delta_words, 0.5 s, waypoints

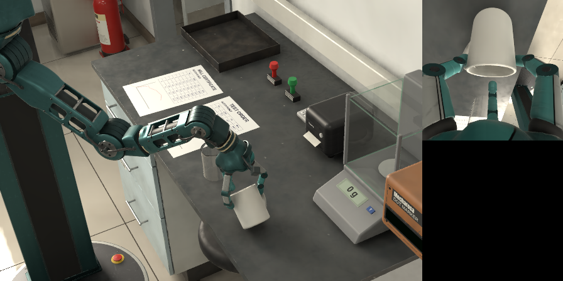R -23 1200 1371, 4 100 -5, -100 3 -6, 74, tips 0 -54 152, 43 25 152, -28 16 150. Camera 1278, -5 60 80, 100 8 0

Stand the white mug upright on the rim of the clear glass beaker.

R right 24 near 36 tipaway 0 close 15t500511499i487492498m501500500
